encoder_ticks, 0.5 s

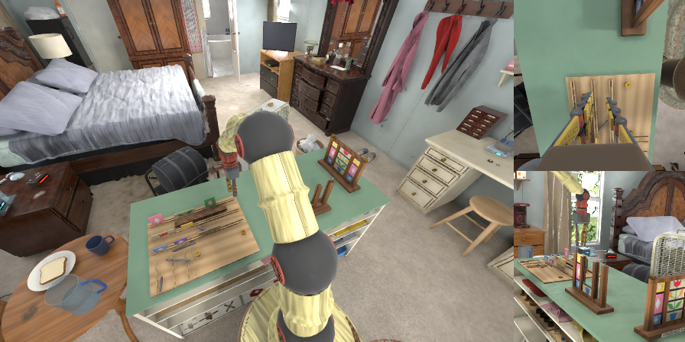R joints 16 18 24 88 -1 50 89, 602 -166 217, -1 -1 -100, -96 26 1, 24. Torso joints 293. Base. Camera 43 138 949, 56 -45 -69, -63 -78 0
2231,2255,2320,3054,2042,2613,3066,24,293,0,0,2048

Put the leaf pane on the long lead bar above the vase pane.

2122,2362,2319,2963,2046,2592,3169,24,293,0,0,2048
